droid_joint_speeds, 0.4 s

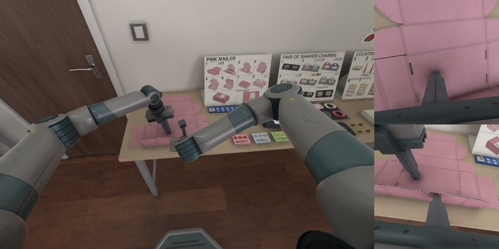R joints 78 18 -113 123 -153 92 -65, 563 -34 56, 66 0 -75, 0 -100 0, 0. L joints 68 22 -81 80 76 -76 56, 664 49 15, 1 -21 -98, -1 -98 21, 0. Torso joints 735. Base. Head -5 48. Camera 131 -7 658, 66 -6 -74, -9 -100 0

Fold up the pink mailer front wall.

[0.00, 0.01, 0.00, -0.27, 0.00, -0.24, -0.12, 1.00, 0.00, 0.00, 0.00, 0.00, 0.00, 0.00, 0.00, 0.96, 0.000, 0.000, 0.000, 0.000, 0.00, 0.00]
